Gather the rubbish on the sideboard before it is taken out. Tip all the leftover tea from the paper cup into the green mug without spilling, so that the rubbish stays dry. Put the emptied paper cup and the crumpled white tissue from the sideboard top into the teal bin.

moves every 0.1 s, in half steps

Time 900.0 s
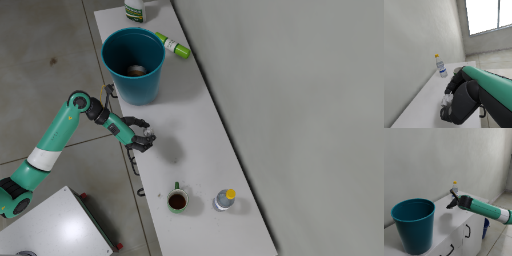C565 R484747359568567529540500408038t522527654i530583655m506587655

R493416558505486501500
R491420562504486502500
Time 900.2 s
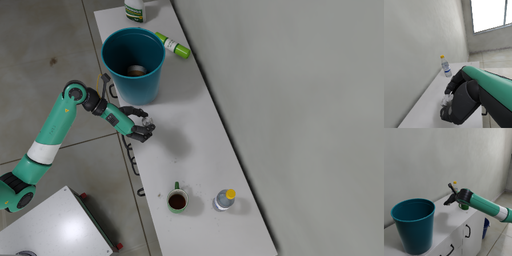C565 R483738365566567534545502411037t522527653i530582654m506586654

R489422563504486502500
R487426567503484501500
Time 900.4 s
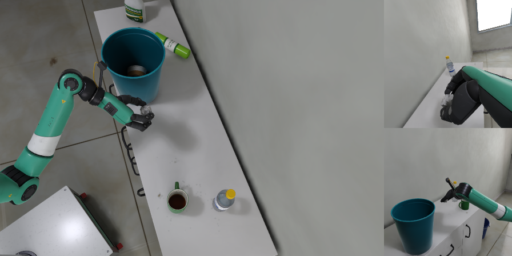C565 R481729372563568538549503413037t522527653i530582654m506586654

R487428571501484502500
R485432575498486504500
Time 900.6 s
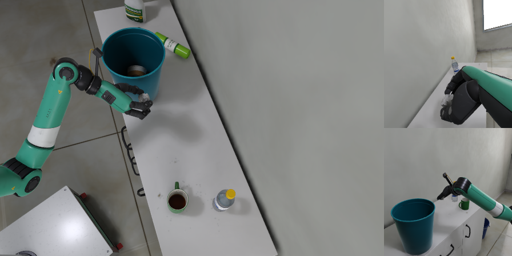C565 R480723378561568541553504415036t522527653i530582654m506586654

R485438579496484505500
R484446585494484506500
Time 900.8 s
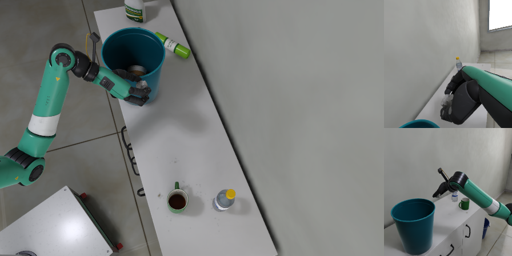C565 R478714389556570544559503419036t522527653i530582654m506586654

R481456591490484506500
R478472595486484508500
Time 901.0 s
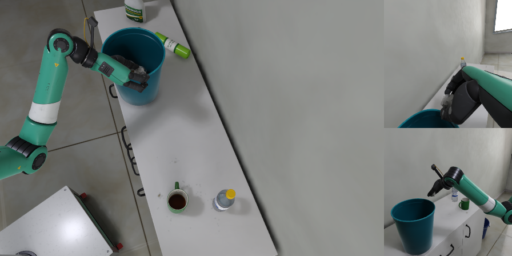C565 R476709399552573544563502423036t522528653i530582654m506586654

R478488598483484510500
R481506591481486514500
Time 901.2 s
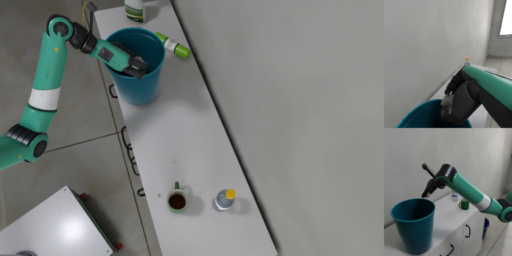C565 R473708410547578542568499426035t522528653i530582654m506586654

R483520576481488514500
R490522553484492512500
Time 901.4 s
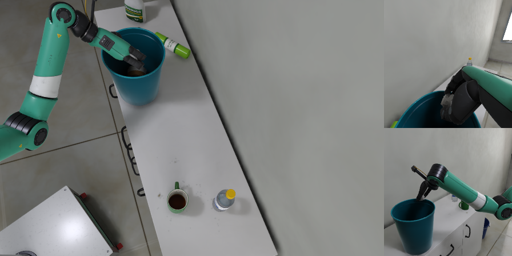C565 R471710419541583537571497429035t522528653i530582654m506586654

R494518532489494509500
R497512514
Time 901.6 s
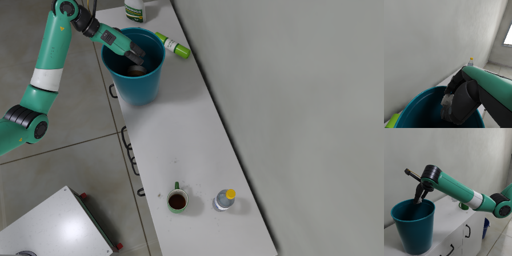C565 R470713422537587534572496431035t522528653i530582654m506586654

hold
hold
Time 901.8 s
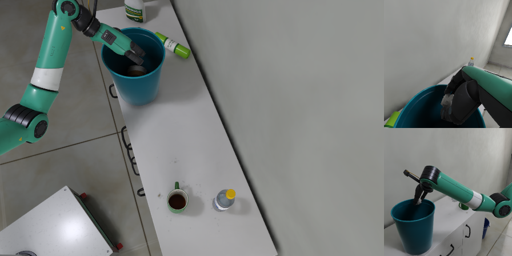C565 R470713423536587534573496431035t522528653i530582654m506586654

hold
R500506507497498502500
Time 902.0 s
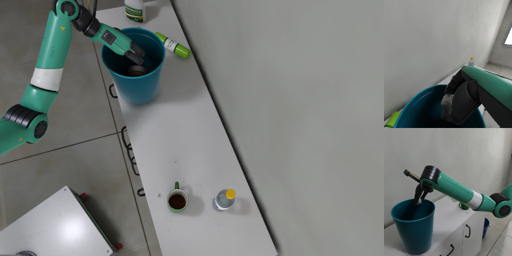C565 R470713423536587534573497431035t522528653i530582654m506586654

R498514515493496504500
R497528525489496509500
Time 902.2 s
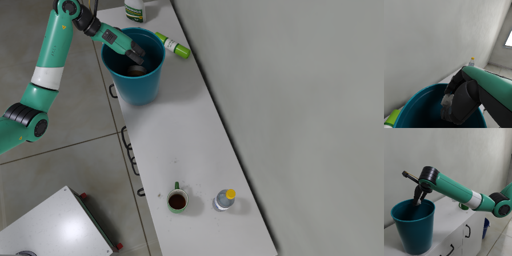C565 R469715424535588532574496433035t522528653i530582654m506586654

R496542533483494515500
R496556535478490518500
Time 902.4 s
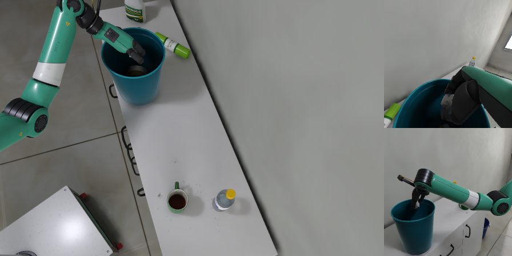C565 R469720428529592527575496434035t522528653i530582654m506586654

R496566533476488519500
R499574526477488521500
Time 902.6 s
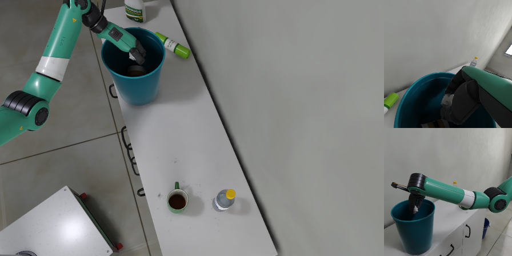C565 R468725430523595521578495437035t522528653i530582654m506585654

R502574520479488522500
R503572512480488521500
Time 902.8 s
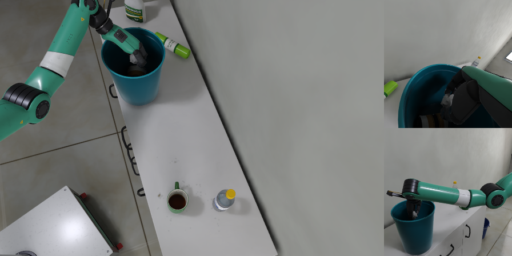C565 R468736433512599511581496442035t522528653i530582654m506585654

R504568507484486519500
R504564502489486516500
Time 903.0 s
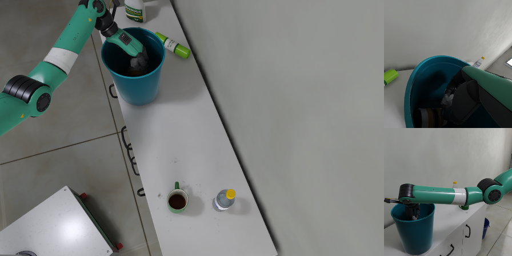C565 R468744434505600505584499446035t522528653i530582654m506585654

R504554500492488514500
R503540501495492510500
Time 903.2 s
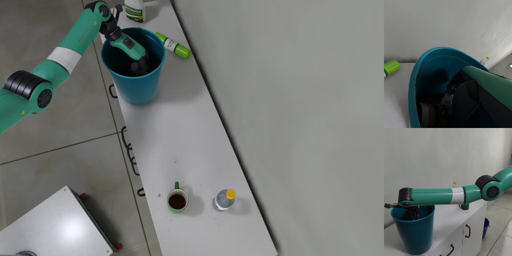C565 R468749433500600502586501449035t522528653i530582654m506585654

R502524499497494507500
R500510500
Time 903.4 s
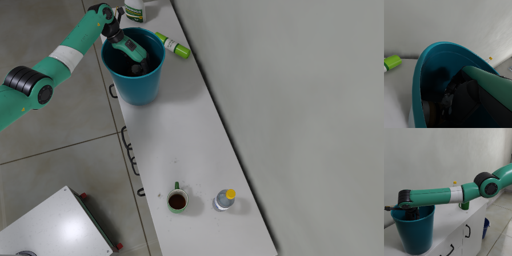C565 R468753433496600499588503452035t522528653i530582654m506585654

hold
hold
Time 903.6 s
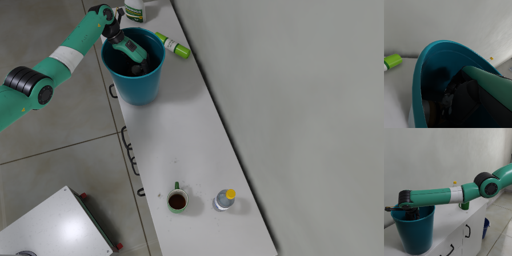C565 R468754433496600500588503452035t522528653i530582654m506585654

hold
Ri500498500
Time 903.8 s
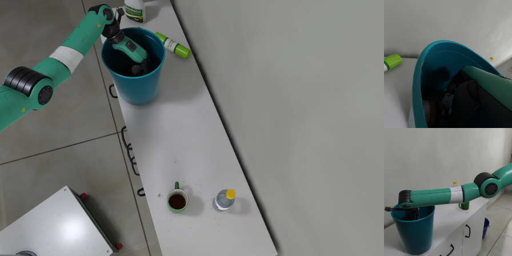C565 R468754433496600500588503452035t522528653i530582654m506585654

R500498500t500501500i500499500m500499500
Rt500499500i500501500m500501500
